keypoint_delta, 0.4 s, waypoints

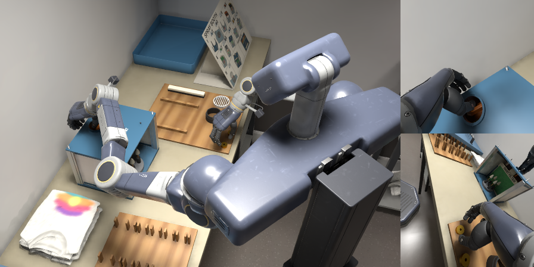R 92 1201 1128, 0 100 0, -88 0 -48, 38, tips 15 20 124, 24 74 125, 6 74 126, -10 40 66, -22 39 60. L -399 1055 1069, -2 99 13, 94 7 -34, 32, tips 15 -23 124, 21 -70 125, 4 -70 125, -12 -71 121, -27 -73 109. Base. Camera 2055, 0 72 69, 100 0 0

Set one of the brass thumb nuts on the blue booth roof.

R499528500504499503496499499t500500500r500500500l500500500 L500500500500500500500500500t500500500i500499500m500500500r500500500l500500500 B500500500
